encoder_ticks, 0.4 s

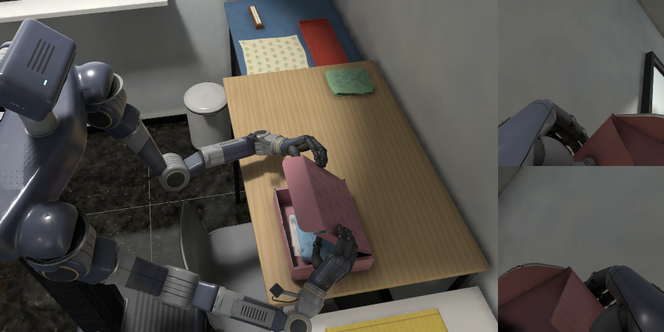R joints -2 42 29 40 99 -77 -62, 655 -83 1027, 17 98 -6, 68 -7 73, 53, tips 15 12 123, 21 80 124, 4 80 124, -12 78 121, -28 81 109. L joints -3 31 29 58 104 -66 -59, 644 136 1035, 39 -92 -5, -64 -23 -73, 12, tips 15 -32 124, 21 -59 126, 4 -58 126, -12 -57 122, -27 -61 109. Torso joints 601. Base. Camera 445 -641 1996, 1 63 -78, 100 -3 -1
2022,2527,2374,2499,3170,1176,1348,53,15,12,123,21,80,124,4,80,124,-12,78,121,-28,81,109,2009,2403,2380,2706,3230,1293,1380,12,15,-32,124,21,-59,126,4,-58,126,-12,-57,122,-27,-61,109,601,0,0,2048

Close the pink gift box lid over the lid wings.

2058,2526,2380,2513,3162,1170,1366,33,16,34,120,21,70,124,4,75,124,-12,76,121,-27,76,109,2008,2401,2380,2706,3231,1293,1380,4,16,-35,124,21,-54,125,4,-54,124,-12,-56,122,-27,-61,109,601,0,0,2048
